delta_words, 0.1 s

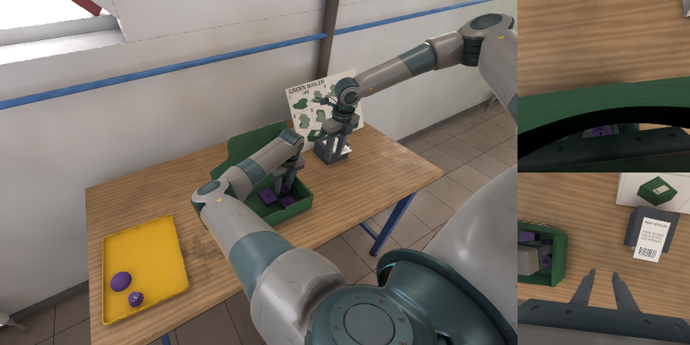R 267 617 719, 0 100 0, 88 0 47, 40. L 74 741 662, -6 99 10, 88 0 47, 39. Base. Camera 762, -2 70 72, 100 3 0

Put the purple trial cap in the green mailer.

R right 0 L down 3 tipaway 0 open 12 B500500500
